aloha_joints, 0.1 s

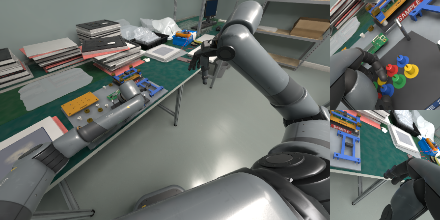R joints 25 71 3 133 67 -97 46, 504 -291 264, 0 0 -100, 100 0 0, 96, tips 17 -13 122, 29 106 123, 6 107 125, -18 107 121. L joints 53 27 -59 92 20 -96 89, 636 52 34, 3 3 -100, -89 -45 -3, 13, tips 17 -26 108, 26 -66 109, 6 -44 70, -13 -41 62. Torso joints 524. Base. Camera 125 -23 526, 63 -19 -75, -29 -96 0
[0.921, 0.479, -1.033, 1.605, 0.348, -1.668, 1.562, 0.14, 0.017, -0.026, 0.108, 0.026, -0.066, 0.109, 0.006, -0.044, 0.070, -0.013, -0.041, 0.062, 0.433, 1.238, 0.055, 2.318, 1.167, -1.692, 0.795, 1.00, 0.017, -0.013, 0.122, 0.029, 0.106, 0.123, 0.006, 0.107, 0.125, -0.018, 0.107, 0.121, 0.524, 0.000, 0.000, 0.000]

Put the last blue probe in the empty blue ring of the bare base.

[0.932, 0.484, -1.016, 1.621, 0.359, -1.691, 1.550, 0.13, 0.017, -0.026, 0.108, 0.026, -0.066, 0.109, 0.006, -0.044, 0.074, -0.013, -0.040, 0.066, 0.432, 1.238, 0.056, 2.319, 1.167, -1.693, 0.795, 1.00, 0.017, -0.013, 0.122, 0.029, 0.106, 0.124, 0.006, 0.107, 0.125, -0.018, 0.107, 0.121, 0.524, 0.000, 0.000, 0.000]
